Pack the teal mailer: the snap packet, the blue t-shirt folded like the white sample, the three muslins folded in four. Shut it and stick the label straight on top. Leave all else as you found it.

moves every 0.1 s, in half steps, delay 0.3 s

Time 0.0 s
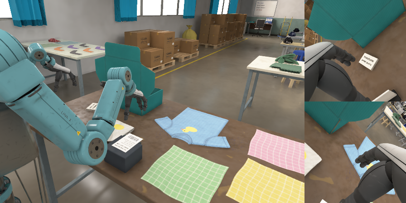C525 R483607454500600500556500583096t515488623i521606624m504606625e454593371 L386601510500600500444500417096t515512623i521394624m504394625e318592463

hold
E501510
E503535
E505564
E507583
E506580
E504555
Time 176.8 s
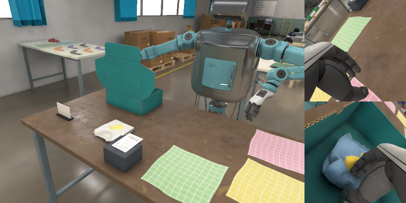C525 R464639577491599507581512442037t515521624i521572625m504572625e497577631 L623618471500600500580500559032t515477624i521430625m504430625e716559491

R485498510515502522500
R485496510516502520500
R485496510516502520500
R490490507511504517500
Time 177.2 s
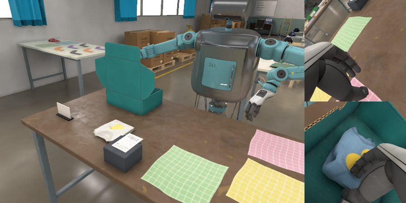C525 R460639579477596518577529443036t515521624i521572625m504572625e497575633 L623618471500600500580500559032t515477624i521430625m504430625e716559491

R499472503502510503500
R506456498494514492500
R508450497490514490500
R512450497489516488500
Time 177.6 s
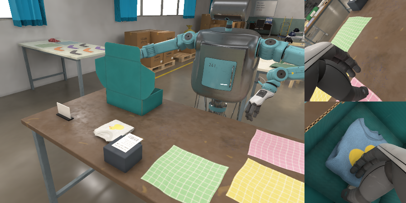C525 R457637581464589528570545445036t515521624i521572625m504572625e496574634 L623618471500600500580500559032t515477624i521430625m504430625e716559491

R520450494488520489500
R525448490486522490500
R527446489486522490500
R527446489488524489500
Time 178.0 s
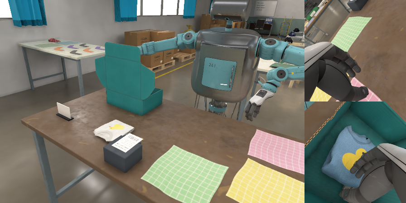C525 R459627581473593526567537435036t515521624i521572625m504572625e496570637 L623618471500600500580500559032t515477624i521430625m504430625e716559491

R528448491488524489500
R528448491486524490500
R528448491486522490500
R522456493489518491500
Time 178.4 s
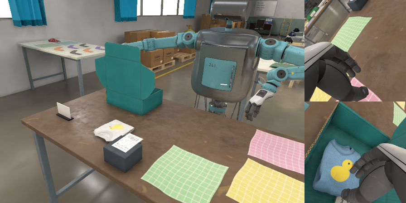C525 R465616578484596521557526422036t515521624i521572625m504572625e497563643 L623618471500600500580500559032t515477624i521430625m504430625e716559491

R511478495494510494500
hold
hold
hold
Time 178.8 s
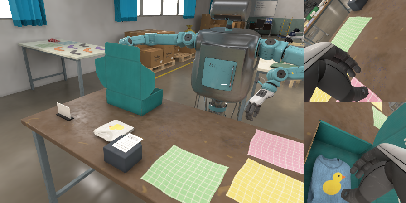C525 R471606576493599514545515412036t515521624i521572625m504572625e499554649 L624618471500600500580500559032t515477624i521430625m504430625e716559491

hold
hold
B500508500
B501522500
B502538500
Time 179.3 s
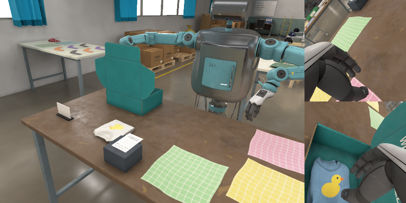C525 R471605576494599513544514411036t515521624i521572625m504572625e499554649 L623618471500600500580500559032t515477624i521430625m504430625e716559491

B502548500
B502550500
B502544500
B501532500
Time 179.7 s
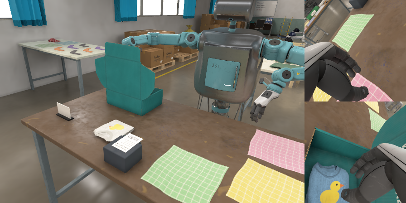C525 R478605571495599512544514411036t515521624i521572625m504572625e506554644 L630617466500600500580500559032t515477624i521430625m504430625e723559486

B501516500
hold
R495502503
hold
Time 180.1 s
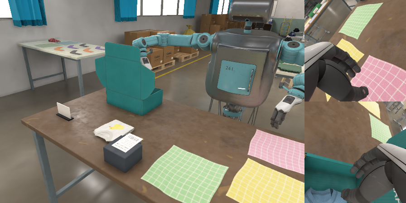C525 R494605559494599513544514411036t515521624i521572625m504572625e521554633 L646618454500600500580500559032t515477624i521430625m504430625e738559474

hold
hold
hold
R525502476497508499500t500501500 L479500495500498500500m500501500
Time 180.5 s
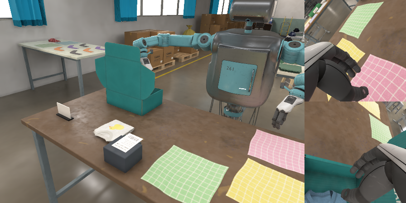C525 R494605559494599513544514411036t515521624i521572625m504572625e522554632 L646618454500600500580500559032t515477624i521430625m504430625e739559474

R552502448494516499500i500501500 L463502489t501499500
R564504435494520499500t501507499i500497500m500499500 L456504484500496500500t501492499i500504499m500502499
R563504436493520497500t500502500i500499500 L456504484500496500500t501500500i500499500m499500500
R564504437493520497500t500503499 L454502485500496500500t501493499i500504500m500503500
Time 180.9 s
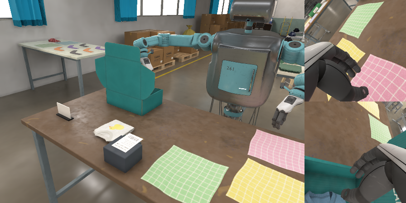C525 R496605557495599512542513410036t515521624i521572625m504572625e522553632 L645618454500600500580500560032t515477624i521430625m504430625e737560473

R562504439492520498500t500509498i500495499m500497499 L456502484500496500500t500502501i500499501m500501501
R564504437492520498500t499500500i500497500m500497500 L456504484500496500500t500497500i500502500m500501500
R564504437493520497500t500504500i500497500m500499500 L457504486498496501500t499503501i500499500m500499500
R562504439494520499500t500496501i500501501m500500501 L455502487
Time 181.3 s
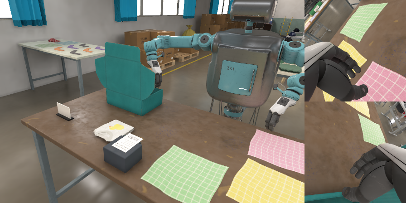C525 R510606543497600509528509405031t515525624i521571625m504572625e521558630 L636618451500600501579500562027t516473624i521431625m504431625e728565467

R562502439494520499500t500502500i500499500m500499500 L454502485500496500500
R564502437492520498500t500497500i500501500m500499500 L456502484500496500500
R560506435492518498500m500499500 L456504484500496500500
R540516427496518498500 L454508483
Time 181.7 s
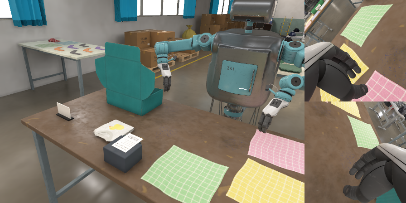C525 R523607530499600504514505401025t515529624i521568625m504570625e520568622 L626619447500600500577500564026t515473624i521432625m504432625e719568463

R519526417499518498500 L452512479498496501500
R509532410500516500500 L451514478498494501500e448508491
R507534411498516501500 L451514478e448506491
R507534411498516501500 L450512476500496500500e448508494
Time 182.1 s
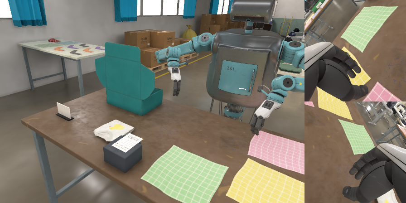C525 R535608516500600500500500400027t515526624i521568625m504569625e520579608 L616620444500600501575499566028t515474624i521431625m504431625e708571460

R507534411500516500500 L451516478500494500500e447510497
R507532411500516500500 L451514478
R505534412498516501500 L451514478498496501500
R505534412498516501500 L450512476498496501500
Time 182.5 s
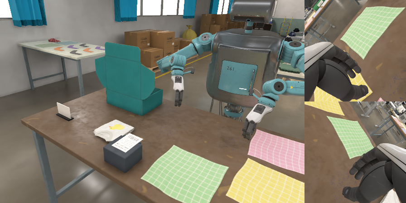C525 R537615496500600500488500401028t515526624i521569625m504569625e524588588 L606623439500600501573499569028t515474624i521431625m504431625e697573458

R504534413498516501500 L452514475498494501500
R496534426498512501500 L458520470
R483536439497510502500 L462526465497498502500
R476536446497510502500 L464528464497498502500
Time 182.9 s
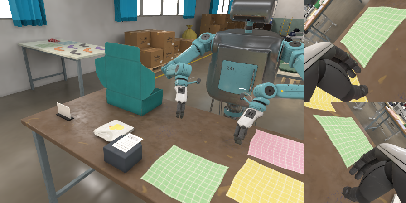C525 R539622477500600500476500403028t515526624i521569625m504569625e531592570 L595626434500600500570500571028t515474624i521431625m504431625e686575458

R474536447496510501500 L465528463497498502500
R474536447496510501500 L467528462498498504500
R474536447497510502500 L465528463496498505500
R474536447497510502500 L465528463495496503500
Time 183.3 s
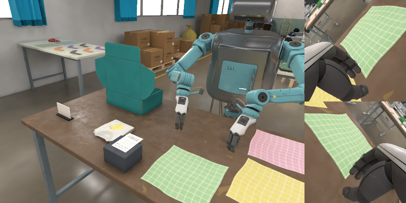C525 R536629463500600499468499405028t515526624i521569625m504569625e539591558 L587631427499600499569501573028t515474624i521431625m504431625e675577460

R476534451496508501500 L466526465
R484522470 L480516477
R492508491498502501500 L493504493498500501500
R496502501 L502500499
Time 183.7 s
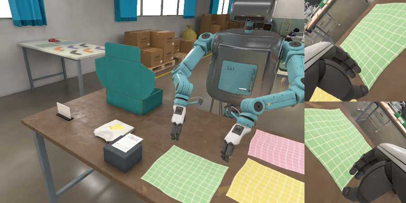C525 R532636451499600497462497408028t515526624i521569625m504569625e546588548 L579637419497600497567504574028t515474624i521431625m504431625e664579464

hold
hold
hold
hold
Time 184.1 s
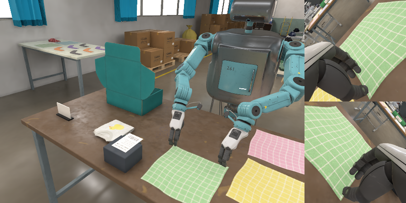C525 R530639447498600496460496409028t515526624i521569625m504569625e550586543 L577639416497600496567505574028t515474624i521431625m504431625e659579466

R498500501
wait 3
R501520497498500501500 L497520495
R501538494 L496536493
R501536494498500501500 L495534496
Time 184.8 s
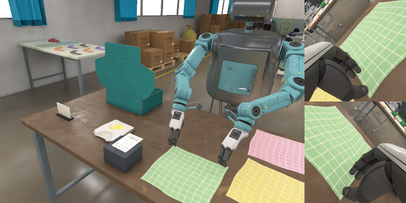C525 R530639447498600496460496409028t515526624i521569625m504569625e550586543 L577639416497600496567505574028t515474624i521431625m504431625e660579466

R501518497 L498518497
R500512500 L500512500
R500512500 L501512502
L500508500
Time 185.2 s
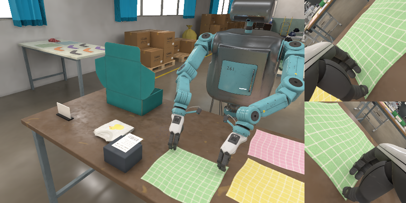C525 R530645446498600495460495409028t515526624i521569625m504569625e552587542 L576645415497600496567505574028t515474624i521431625m504431625e656580469

Rt500499501
Lt500501500
Rt501499501
Rt501501500i500498500m500498500 Lt500499500i500502500m500502500
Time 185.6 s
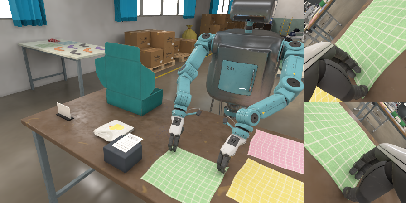C525 R530646446497600495460494409028t515526624i521569625m504569625e553587541 L576646415497600496567505574027t515474624i521431625m504431625e655581470

Rt501503500m500499500 L500504500498500501500t500497500i500501500m500501500
R500506500498500501500t501508498i500495499m500498499 Lt501492498i500503499m500502499
Rt502513497i500493498m500496499 L500504500498500501500t500497500i500503500m500503500
R498506501496500501500 L502504499497500502500t501498500i500501500m500501500
Rt501509498i500495499m500497499 Lt500502501i500499501
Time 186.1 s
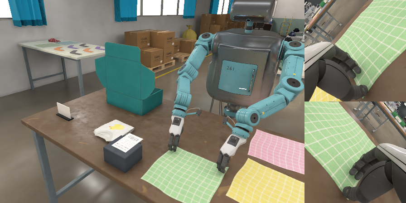C525 R530646446497600495460494409025t515527624i521567625m504567625e553586541 L576646415496600496567506574025t515473624i521432625m504433625e655581469

R501500502497500502500t500507498i500496499m500497499 L502504499497500502500t500498501i500503501m500504501
R500500500495500503500i500496500m500497500 L500504500496500505500i500504500m500504500
R500500500494500502500t500504499m500497500 L501506502496500505500t500497500i500506500m500505500
R498502501494500502500i500497500m500497500 L503506501495500503500t500495500i500506500m500506500
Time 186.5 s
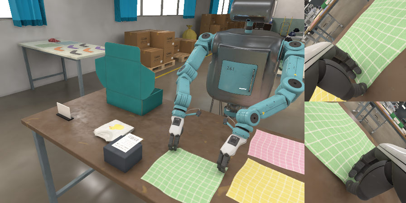C525 R530647446497600492460492409007t516540621i521560623m504563624e553588543 L576646415495600494567508574020t516470624i521434625m504434625e657582469

R500502500494500502500t500503500i500497499m500497500 L503506501495500503500i500505500m500505500e511500495
R500500500495500503500t499492504i500502502m500499502 L500506500495500503500t500496500i500506500m500505500e511502498
R500500500495500503500t499493504i500502502m500498502 L500506500496500505500t500496500i500506500m500506500e511506498
Rt499495503i500501502m500497501 Lt500496500i500506500m500505500
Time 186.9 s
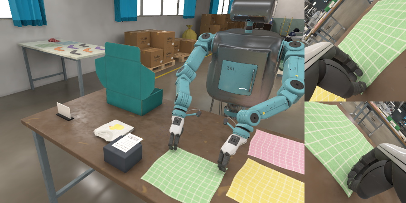C525 R530647447495599488460487409000t516544620i521556623m504560624e551590545 L576646415492599491566512574010t515466624i521440626m504441626e659583468

Rt500500502i500497501m500495500 Lt500497500i500507499m500506499
Ri500496500m500495500 Lt500497501i500507499m500506500
Rt500502501i500494500m500495500 Lt500497501m500505500
Rt499503501i500494500m500495500 Lt500495500m500504500
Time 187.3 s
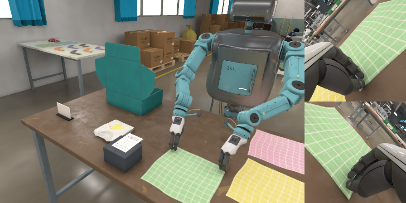C525 R530646446493599485460484410002t516540623i521558625m504557625e551592547 L576646415489599489566515573000t515460624i521447626m504447626e661583468

Rt499504500i500494500m500495500 L502506499t500494500
Rt500505500i500493498m500495500 Lt501494498i499505498
Rt500504498m500498499 Lt501487495i499509496m501505497
R499502498t501511496i499491497m500496498 L499502498t502480492i498513494m501507496
